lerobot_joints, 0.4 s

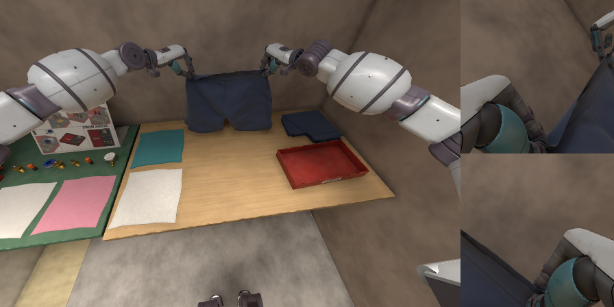R joints 84 55 -64 96 47 -31 32, 889 -248 383, 54 21 -82, 76 30 58, 0, tips 21 46 154, 25 65 155, 9 56 79. L joints 95 42 -77 82 101 -23 -21, 914 85 380, 40 -41 -82, -55 60 -58, 0, tips 19 -45 154, 29 -62 155, 6 -62 155. Torso joints 525. Base. Camera 157 -9 695, 64 -7 -77, -12 -99 0
{"right_j1.pos": 83.7, "right_j2.pos": 55.2, "right_j3.pos": -63.7, "right_j4.pos": 96.5, "right_j5.pos": 47.2, "right_j6.pos": -31.1, "right_j7.pos": 32.3, "right_grip.pos": 0, "right_thumb_x.pos": 21.2, "right_thumb_y.pos": 45.8, "right_thumb_z.pos": 153.8, "right_index_x.pos": 24.9, "right_index_y.pos": 65.0, "right_index_z.pos": 155.2, "right_middle_x.pos": 8.6, "right_middle_y.pos": 55.8, "right_middle_z.pos": 78.6, "left_j1.pos": 94.7, "left_j2.pos": 42.3, "left_j3.pos": -77.0, "left_j4.pos": 82.1, "left_j5.pos": 100.7, "left_j6.pos": -23.1, "left_j7.pos": -21.5, "left_grip.pos": 0, "left_thumb_x.pos": 18.8, "left_thumb_y.pos": -45.0, "left_thumb_z.pos": 153.8, "left_index_x.pos": 29.2, "left_index_y.pos": -61.5, "left_index_z.pos": 154.5, "left_middle_x.pos": 6.4, "left_middle_y.pos": -62.0, "left_middle_z.pos": 155.2, "t1.pos": 525.3, "forward.pos": 0.0, "left.pos": 0.0, "turn_left.pos": 0.0}

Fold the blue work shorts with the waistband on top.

{"right_j1.pos": 81.4, "right_j2.pos": 60.0, "right_j3.pos": -66.2, "right_j4.pos": 102.1, "right_j5.pos": 52.5, "right_j6.pos": -29.0, "right_j7.pos": 27.9, "right_grip.pos": 0, "right_thumb_x.pos": 25.1, "right_thumb_y.pos": 78.7, "right_thumb_z.pos": 139.9, "right_index_x.pos": 31.6, "right_index_y.pos": 32.7, "right_index_z.pos": 139.7, "right_middle_x.pos": 8.7, "right_middle_y.pos": 54.9, "right_middle_z.pos": 79.4, "left_j1.pos": 93.7, "left_j2.pos": 46.7, "left_j3.pos": -80.5, "left_j4.pos": 89.6, "left_j5.pos": 97.8, "left_j6.pos": -22.8, "left_j7.pos": -18.5, "left_grip.pos": 0, "left_thumb_x.pos": 25.4, "left_thumb_y.pos": -78.5, "left_thumb_z.pos": 139.3, "left_index_x.pos": 28.5, "left_index_y.pos": -40.4, "left_index_z.pos": 144.2, "left_middle_x.pos": 6.9, "left_middle_y.pos": -50.9, "left_middle_z.pos": 149.0, "t1.pos": 524.7, "forward.pos": -0.2, "left.pos": -0.1, "turn_left.pos": 0.0}
